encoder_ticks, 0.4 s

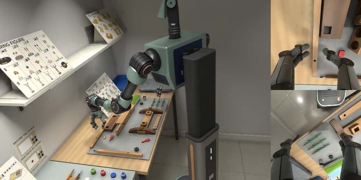R joints 5 0 107 0 -112 -90, 433 -238 162, 0 0 -100, 0 100 0, 126, tips 0 -75 146, 12 74 147, -12 74 147. L joints 27 13 60 11 -87 28, 552 348 77, 0 0 -100, -83 -56 0, 36, tips 0 27 145, 12 -26 147, -12 -26 147. Torso joints 874. Base. Camera -788 893 992, 75 -51 -42, -62 -77 -15
2103,2048,3268,2047,773,1023,126,0,-75,146,12,74,147,-12,74,147,2353,2191,2729,2175,1057,2366,36,0,27,145,12,-26,147,-12,-26,147,874,0,0,2048

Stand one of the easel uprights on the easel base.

2104,2048,3267,2047,773,1023,126,0,-75,146,12,74,147,-12,74,147,2366,2186,2670,2171,1102,2357,36,0,27,145,12,-26,147,-12,-26,147,874,0,0,2048
